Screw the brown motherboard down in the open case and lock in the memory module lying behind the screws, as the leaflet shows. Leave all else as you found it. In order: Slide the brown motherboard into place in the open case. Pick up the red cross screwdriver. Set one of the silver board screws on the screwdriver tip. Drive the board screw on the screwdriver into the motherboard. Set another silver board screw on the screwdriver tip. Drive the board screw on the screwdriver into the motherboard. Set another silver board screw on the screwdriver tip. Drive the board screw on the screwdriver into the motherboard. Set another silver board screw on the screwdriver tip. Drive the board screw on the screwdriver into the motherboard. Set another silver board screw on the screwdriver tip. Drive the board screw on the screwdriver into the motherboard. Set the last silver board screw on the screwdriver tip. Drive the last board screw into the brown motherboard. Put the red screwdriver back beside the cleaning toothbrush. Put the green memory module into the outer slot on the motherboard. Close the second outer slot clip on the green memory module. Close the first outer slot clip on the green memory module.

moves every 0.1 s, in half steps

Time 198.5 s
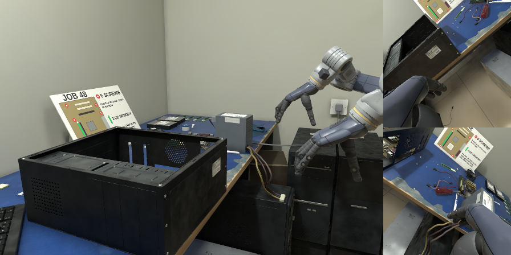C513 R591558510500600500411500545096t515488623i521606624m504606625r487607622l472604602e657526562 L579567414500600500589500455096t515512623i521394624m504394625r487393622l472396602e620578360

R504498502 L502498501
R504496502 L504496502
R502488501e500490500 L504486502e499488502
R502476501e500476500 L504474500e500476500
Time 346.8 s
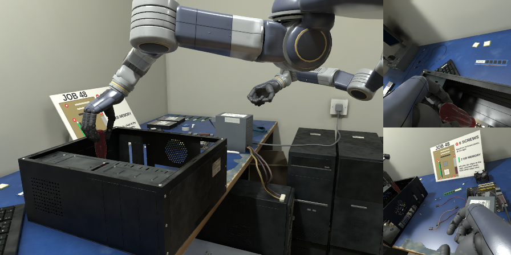C513 R569549556473556422408509538008t518530606i518564608m507543574r490540566l479540559e658530529 L435556462498600499593503537023t516472625i521433626m505436625r487441621l472439609e487486399

L499502497500590500500e526498419
L499502497500590500500t503474491i499522492
L501502498500584500500e526506441
L500502500503576499500t503475492e522498457
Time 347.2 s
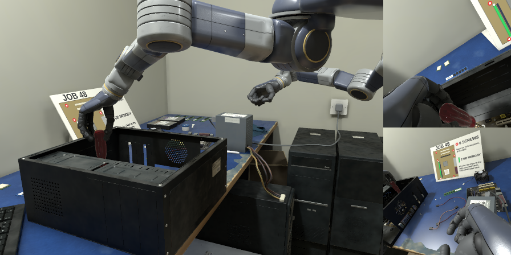C513 R569549556473556422408509538008t518530606i518564608m507543574r490540566l479540559e658530529 L435556462498600500596502471023t516472625i522433626m504436625r487441621l472439609e493486383

L498502499503570499500t503474491
L497502496500564500500
L497502496500562500500
L496502498500564500500
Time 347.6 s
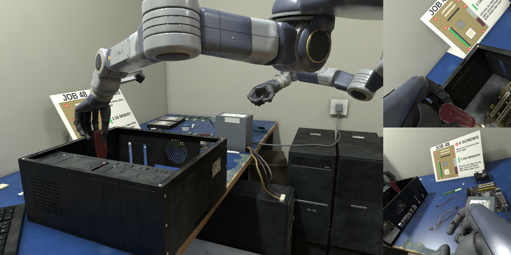C513 R569549556473556422408509538008t518530606i518564608m507543574r490540566l479540559e658530529 L435556462498600501569502428023t516472625i522433626m504436625r487441621l472439609e496492377

L498500499501568498500e496582507
L500500500501572498500e489596530
L502502501501578498500
L502502501500586500500
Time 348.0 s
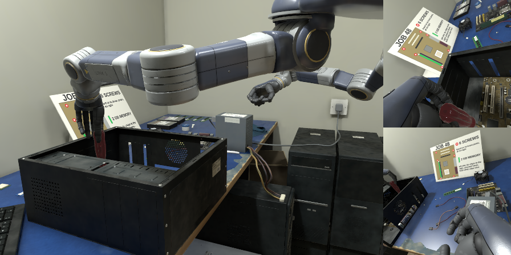C513 R569549556473556422408509538008t518530606i518564608m507543574r490540566l479540559e658530529 L434556462500600502521502402023t516472625i522433626m504436625r487441621l472439609e493509382

L502502501500590500500
L504502502500586500500
L504502502500554500500
hold
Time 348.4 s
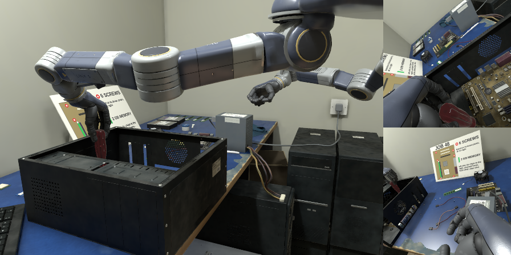C513 R569549556473556422408509538008t518530606i518564608m507543574r490540566l479540559e658530529 L434556463501600504464504407023t516472625i522433626m504436625r487441621l472439609e487509400

L504500497
hold
hold
L504500502
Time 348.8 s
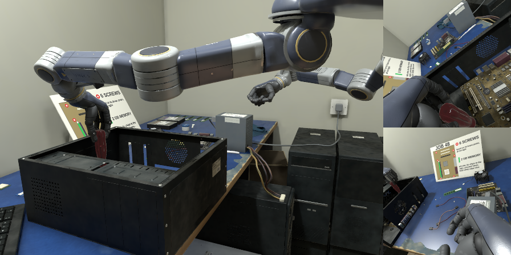C513 R569549555473556422408509538008t518530606i518564608m507543574r490540566l479540559e659530529 L434556463501600503463503407023t516472625i522433626m504436626r487441621l472439609e487509400

L505498507
L506496505t505474491m501504498
L504492500
L503488499500500500500
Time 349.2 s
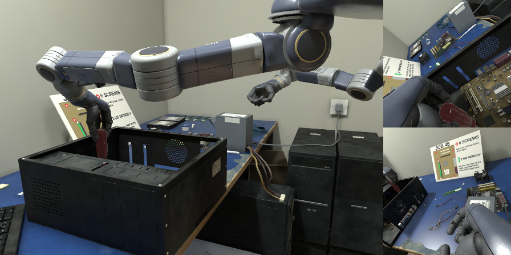C513 R569549556473556422408509538008t518530606i518564608m507543574r490540566l479540559e658530529 L435556464501600502464503407023t516472625i522433626m505436625r487441621l472439609e487508400

L503484499500494500500t504473490i498522492
L501482494500462500500t503471490i498523492m500504499e513498453
L499480488500426500500t503470489e530502412
L502486488500412500500m501505498e535500410
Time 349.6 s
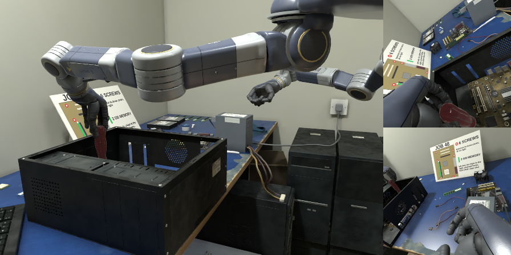C513 R569549556473556422408509538008t518530606i518564608m507543574r490540566l479540559e659530529 L434553463500600502492502400023t517472625i521432626m504436625r487441621l472439609e490508390

L505492491502410501500t503472490m501505498e531490428
L505496498503416499500e526478446
L506496501503422499500
L504498500500426500500
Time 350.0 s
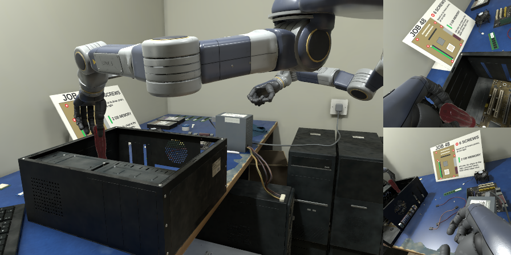C513 R569549556473556422408509538008t518530606i518564608m507543574r490540566l479540559e658530529 L435552462499600502553502415023t517472625i521433626m505436625r487441621l472439609e496503377

Re497498501 L505498498500428500500t503473491i499522493m500504499e499462497
L505498498503428499500
L505496498503426499500
L505496498500420500500t503475491i499522492
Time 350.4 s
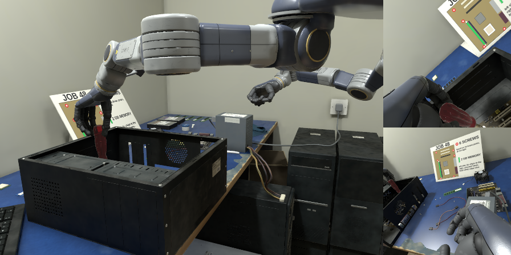C513 R569549556473556422408509538008t518530606i518564608m507543574r490540566l479540559e658530529 L435552462498600502590502456023t517472625i521432626m504436626r487441621l472439609e495496378

L504498500500412500500t502477492i499521493e468484562
L504498502500404500500t502477493
L502498501498400499500e462494600
L504498500498398499500
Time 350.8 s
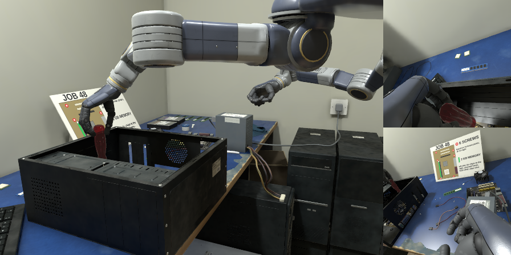C513 R569549556473556422408509538008t518530606i518564608m507543574r490540566l479540559e658530529 L435552462497600500597502525023t516472625i521432626m504436626r487441621l472439609e488494393

L506496501498398499500e475508609
L508498502499398497500
L506498501501398498500t502478493i499520494e490518610
L506500501501402498500m501503498
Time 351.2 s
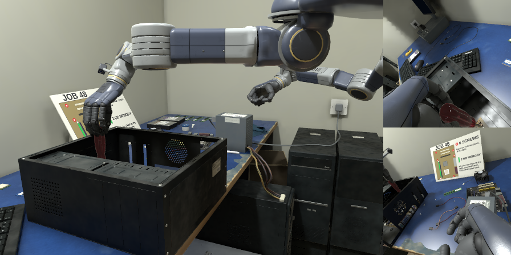C513 R569549556473556422408509538008t518530606i518564608m507543574r490540566l479540559e659530529 L435552462498600499552502586023t516472625i521432626m504436626r487441621l472439609e484496415

L506500501499408497500i499519494e506510600
L506502501499428497500m501503499
L504506500500464500500t502476492i499520493e506504548
L505512498t502474491i499522492m500505498
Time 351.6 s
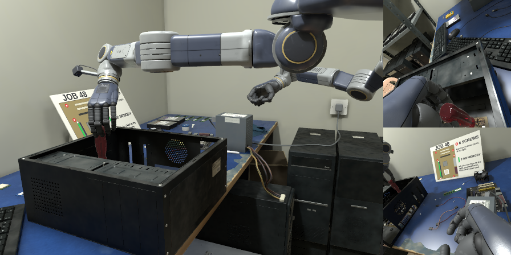C513 R569549556473556422408509538008t518530606i518564608m507543574r490540566l479540559e659530529 L436553463500600498502502600023t516472625i521432626m505436625r487441621l472439609e485498431

L505510496m500505498
L505506496
hold
hold
